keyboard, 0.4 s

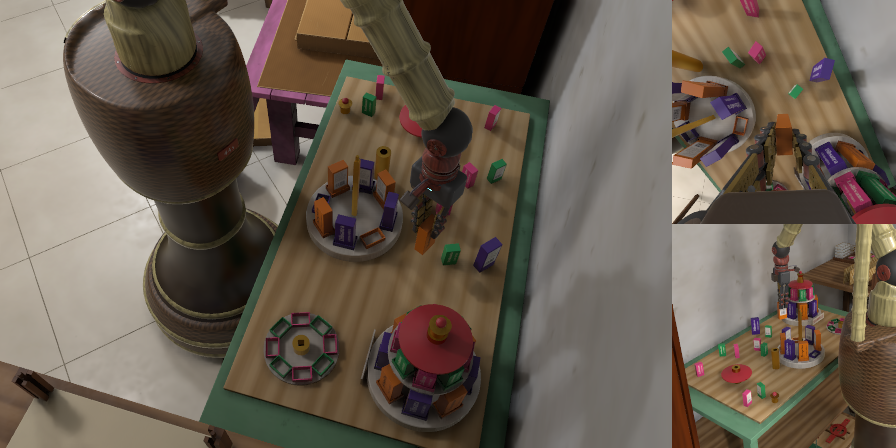R 189 1024 662, 2 100 -1, 74 -2 -68, 23. Base. Camera 1986, 0 84 54, 100 0 0

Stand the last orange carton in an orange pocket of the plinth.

> a83 r26 w51 k1 e15 x1
